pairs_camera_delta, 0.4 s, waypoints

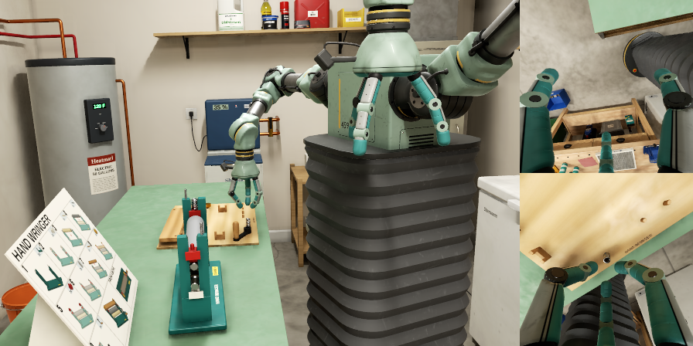R -43 100 1585, 4 97 22, 91 -13 40, 29, tips 0 -23 147, 19 11 147, -19 11 147. L 185 -52 708, 3 97 22, -37 -20 91, 142, tips 0 82 147, 71 -41 147, -71 -41 147. Base. Camera 539, -3 -97 -22

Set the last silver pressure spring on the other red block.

R: position x=+3 y=+39 z=+8 rotation rx=+0.2 ry=-0.6 rz=+0.6 grip=+1 thumb thumb_x=+0 thumb_y=+1 thumb_z=+0 index index_x=+0 index_y=+0 index_z=+0 middle middle_x=+0 middle_y=+0 middle_z=+0 | L: position x=+0 y=+0 z=+0 | base forward=+0 left=+0 turn_left=+0.0
